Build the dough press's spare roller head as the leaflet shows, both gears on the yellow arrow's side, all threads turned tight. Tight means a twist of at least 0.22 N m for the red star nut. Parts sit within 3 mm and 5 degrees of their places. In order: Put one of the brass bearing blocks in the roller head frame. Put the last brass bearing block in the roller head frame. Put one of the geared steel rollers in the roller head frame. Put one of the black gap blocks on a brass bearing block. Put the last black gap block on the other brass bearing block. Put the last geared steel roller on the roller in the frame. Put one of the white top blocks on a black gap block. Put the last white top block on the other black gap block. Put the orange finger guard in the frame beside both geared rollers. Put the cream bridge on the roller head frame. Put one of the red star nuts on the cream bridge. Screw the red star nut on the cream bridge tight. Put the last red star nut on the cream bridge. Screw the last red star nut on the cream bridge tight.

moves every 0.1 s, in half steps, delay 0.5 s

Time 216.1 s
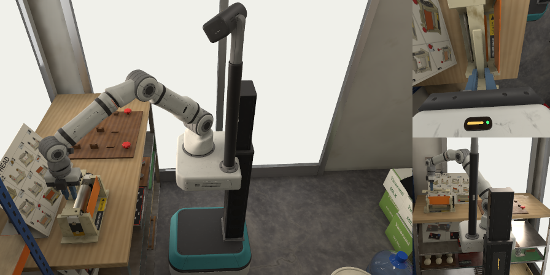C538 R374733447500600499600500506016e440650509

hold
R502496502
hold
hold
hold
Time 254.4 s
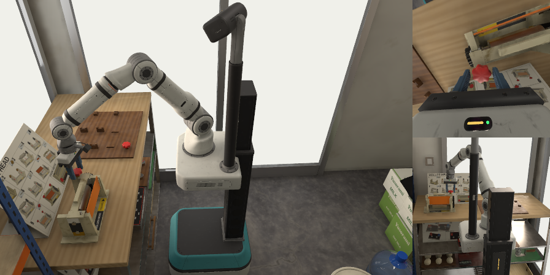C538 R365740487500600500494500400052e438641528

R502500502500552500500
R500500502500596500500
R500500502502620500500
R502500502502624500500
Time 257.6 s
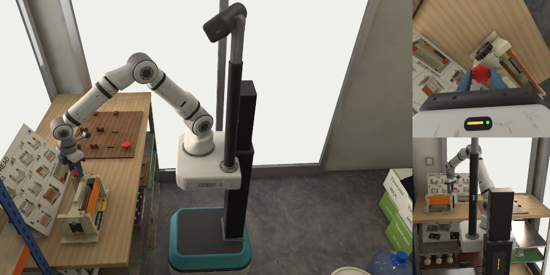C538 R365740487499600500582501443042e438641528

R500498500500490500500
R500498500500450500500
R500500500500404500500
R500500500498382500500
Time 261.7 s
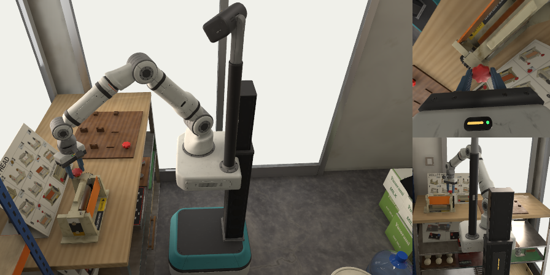C538 R365740487500600499434499425042e438641528

R502500502502626498500
R502500502502626496500
R502500502502624498500
R502500502500624498500
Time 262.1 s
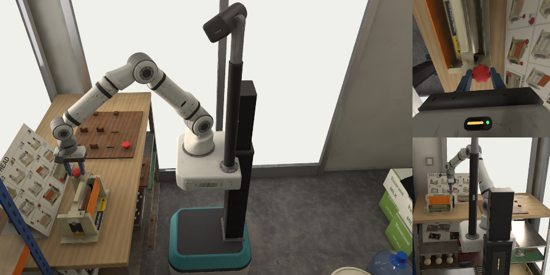C538 R365740487499600499400499504042e438641528

R502500502500626498500
R502500502500626498500
R502500502500624498500
R502500500502624498500
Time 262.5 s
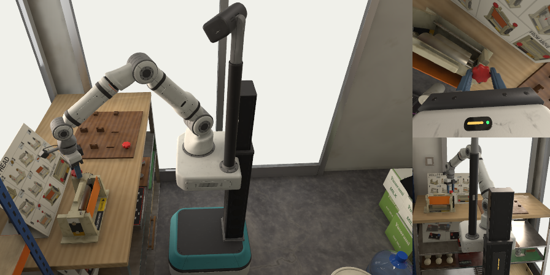C538 R365740487499600500442500581042e438641528

R502500500502626498500
R500500500500490500500
hold
hold
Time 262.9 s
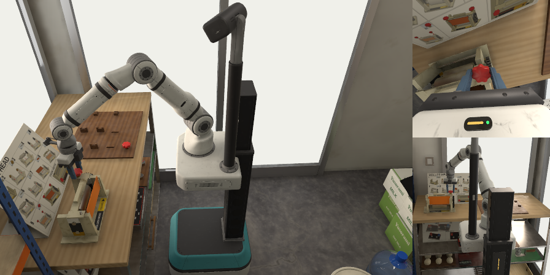C538 R365740487500600500527500596042e438642528

hold
hold
R500500500500500500490
hold
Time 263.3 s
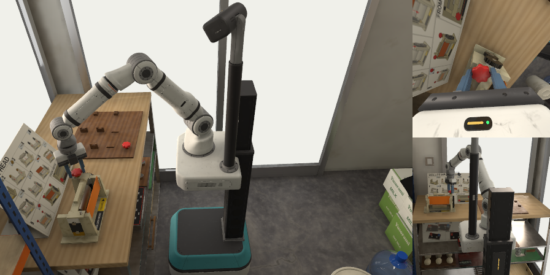C538 R365740487500600500576500565042e438642528

hold
R500500500500508500500
R500500500500518500500
R500500500500524500500
R500500500500528500500
R500500500500528500500
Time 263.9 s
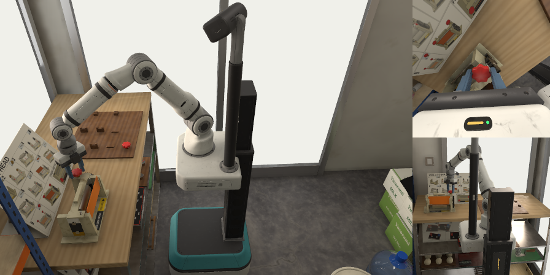C538 R365740487500600500562500578042e438642528

R500500500500528500500
R500500500500520500500
hold
hold
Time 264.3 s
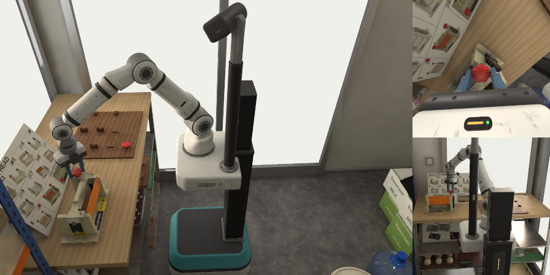C538 R365740487500600500571500570042e438642528

R500500500500504500513
hold
hold
hold
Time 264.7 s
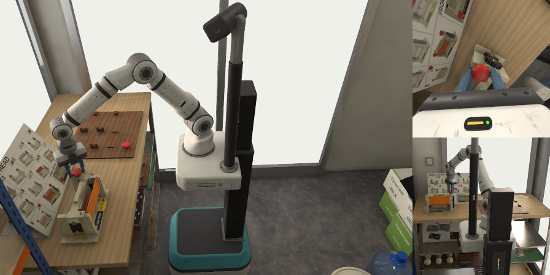C538 R365740487500600499580500560042e438642528

hold
hold
R500474504500498502500
R497454510500494504500
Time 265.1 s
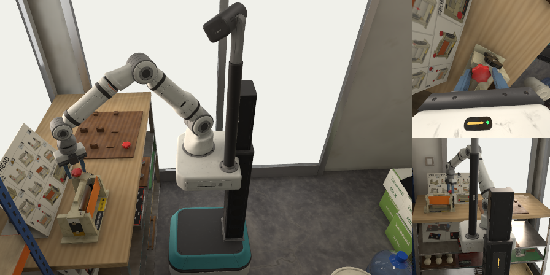C538 R365741487500600499581500559053e438642528

R494456526497482510500
R491476543495468516500
R489488563494456524500
R490492578496448530503
R497498594502442534500
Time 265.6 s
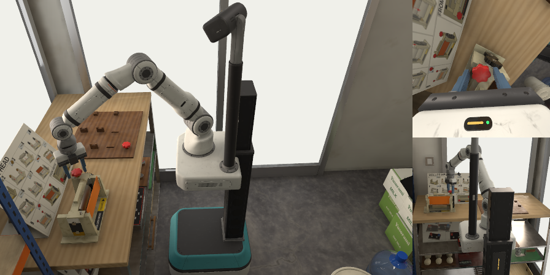C538 R365739487500600499581500559055e438641528

R502506608505440536500
R515518621512440531500
R527526630521440522500
R539536629526444508500
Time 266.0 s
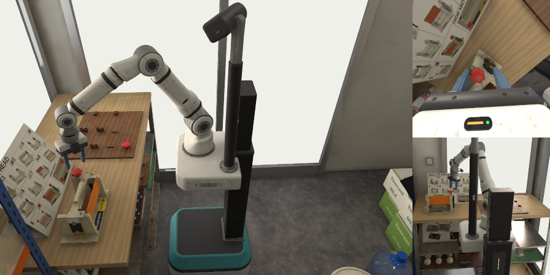C538 R363733496489599495566511574055e445635535

R549544626527448494500
R559550623525450482500
R568556617522454474500
R574562610516456469500
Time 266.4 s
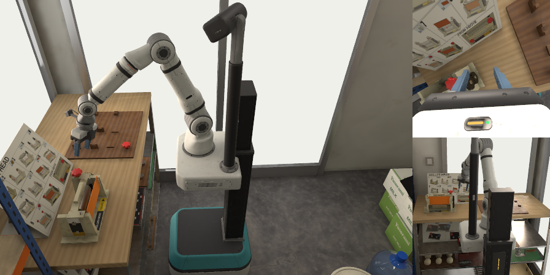C538 R364734518469594490526519595058e456628547

R577564602512458469500
R574564588508464473500
R563562569506472478500
R541560541503482486500
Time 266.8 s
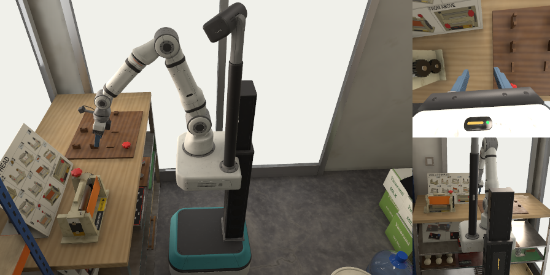C538 R374743544473596495487502599058e460626554

R517552517
R504532504
hold
hold
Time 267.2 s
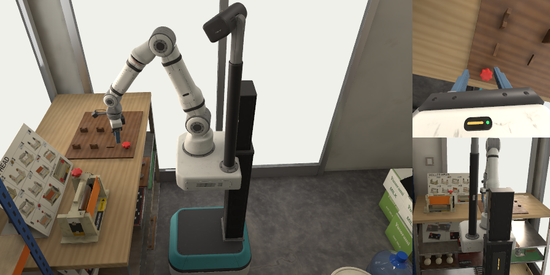C538 R389756565494600498459499591058e454628561

hold
hold
hold
R500500500
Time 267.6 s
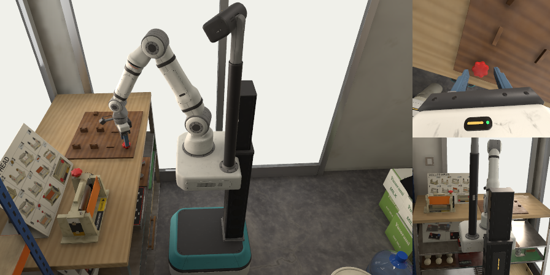C538 R394766571500600499451501587058e447632564

hold
hold
R502502500
R502506498
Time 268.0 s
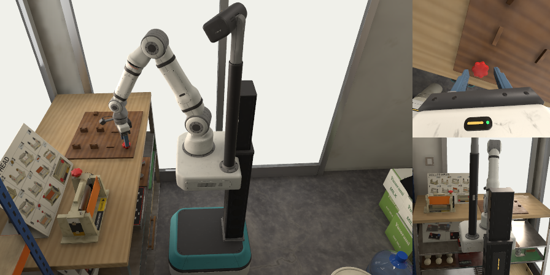C538 R394766571500600499452501588058e447632563

R504508498
R504508498500498500500
R504508500
R502510500
R500510500
R500510500
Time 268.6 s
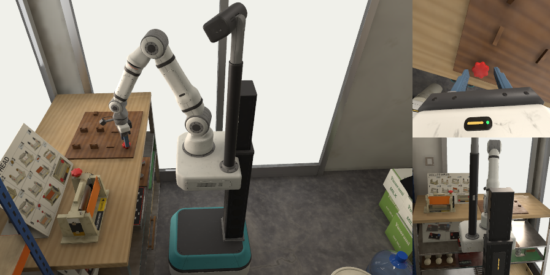C538 R394767570500600499452501588058e446632563

R500510500
R500510500
R500510500
R500508500
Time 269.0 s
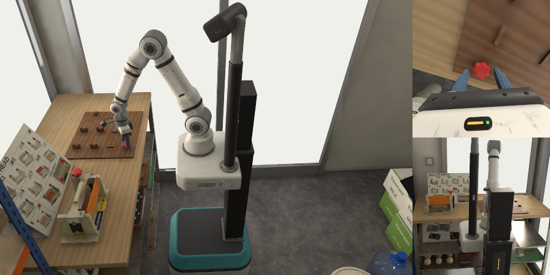C538 R395769570500600499451501587058e445633564

R500506500
hold
hold
R502500500500500500460
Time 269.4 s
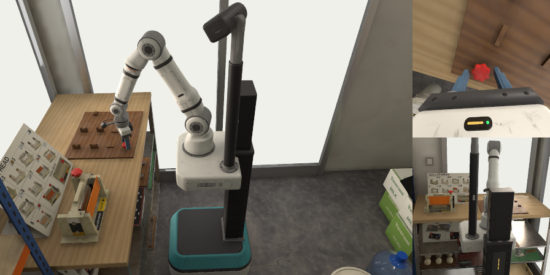C538 R395771570500600499451501587058e443634564

R502500500500500500460
R500500500500500500460
R500500500500500500460
R500500500500500500460
R500500500500500500490
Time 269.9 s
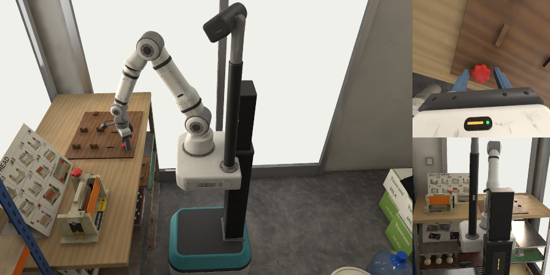C538 R395773570500600499451501587058e442634564

R500500500500500500490
R500500500500500500490
hold
hold
